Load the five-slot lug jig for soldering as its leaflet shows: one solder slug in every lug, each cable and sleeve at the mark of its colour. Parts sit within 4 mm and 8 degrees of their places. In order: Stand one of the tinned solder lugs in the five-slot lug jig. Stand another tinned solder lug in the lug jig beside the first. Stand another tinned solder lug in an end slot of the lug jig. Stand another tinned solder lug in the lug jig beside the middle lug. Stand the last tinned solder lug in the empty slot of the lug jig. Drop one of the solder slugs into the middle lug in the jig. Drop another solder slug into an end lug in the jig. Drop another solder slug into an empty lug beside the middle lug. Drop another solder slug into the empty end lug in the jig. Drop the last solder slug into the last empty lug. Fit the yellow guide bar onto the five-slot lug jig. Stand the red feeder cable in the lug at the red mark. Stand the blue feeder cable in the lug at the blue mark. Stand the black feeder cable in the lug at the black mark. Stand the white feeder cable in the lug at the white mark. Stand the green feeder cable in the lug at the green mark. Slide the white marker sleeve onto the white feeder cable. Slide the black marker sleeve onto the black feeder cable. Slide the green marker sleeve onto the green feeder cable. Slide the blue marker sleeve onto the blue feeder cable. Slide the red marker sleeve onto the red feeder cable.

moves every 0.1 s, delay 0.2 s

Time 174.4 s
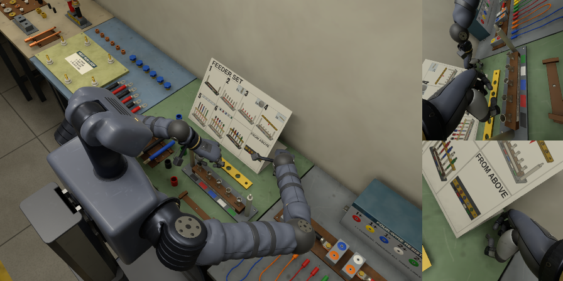C553 R566803442500600500528500596011t518528607i518566608m506543574r490540566l479539560e558731342 L499778429502599512402500520009t517470606i518436608m506457574r490460566l478461559e409758466

R500508500
R500506500
hold
hold
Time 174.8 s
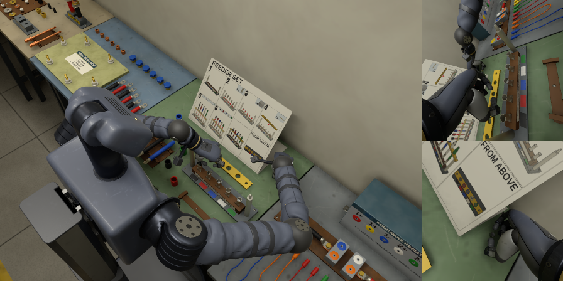C553 R566808442500600499528501596011t518528607i518566608m506543574r490540566l479539560e557733343 L499778429502599512402500520009t517470606i518436608m506457574r490460566l478461559e409758466

Rt500504499i500497500
Rt499505499i500495500
hold
Ri501495500
Rt500501500i500495500
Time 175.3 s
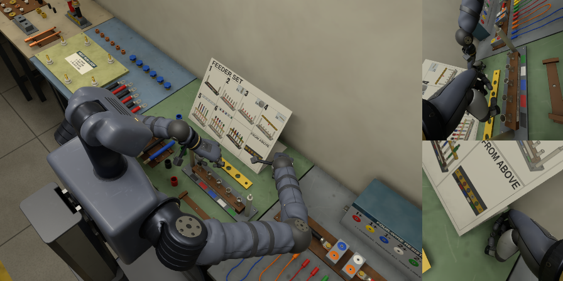C553 R566808442500600500528500596006t517532606i518563607m506543574r490540566l479539560e557733343 L499778429502599512402500520009t517470606i518436608m506457574r490460566l478461559e409758465

Rt500501500
Rt500502500i500496500
Rt500499500i500499500l500500499
Rt501502499i501497499m500500498r500500498l500500498
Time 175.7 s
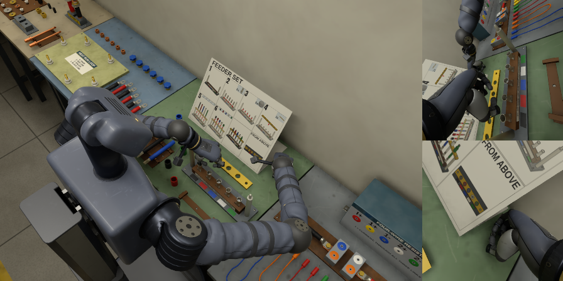C553 R566808442500600500528500596002t517534606i518559608m506543574r490540566l479539560e557733343 L499778429502599512402500520009t517470606i518436608m506457574r490460566l478461559e409758465

Rt501502498i501497498m500500497r500500497l501500497
Rt501504498i501496498m500500497
R501498499m500500497r500500497l501501497 L500498502
R501494498t500503499i500497499m500500497r500500497 L501495505
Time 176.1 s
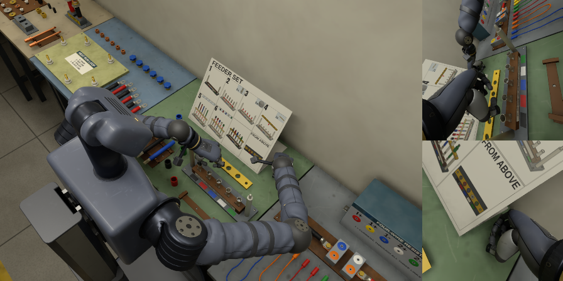C553 R566808442500600500528501596001t518534605i519557607m506543571r490540564l479539557e557733343 L499778429502599512402500520009t517470606i518436608m506457574r490460566l478461559e409758465

R502490498m500500497l500500498 L501493508
R503487498m500500497r500500497l500500498 L500491510
R504478496i500496498m500500497l500500498 L500483519
R505469493 L500475529
